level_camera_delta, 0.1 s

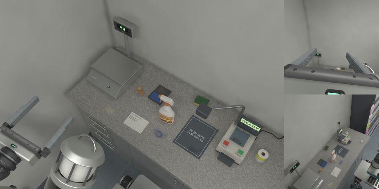R -323 680 395, 48 10 87, 86 13 -49, 128. Camera 1566, -5 84 55, 100 6 0

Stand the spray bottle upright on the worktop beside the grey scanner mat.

R569487481493501504500
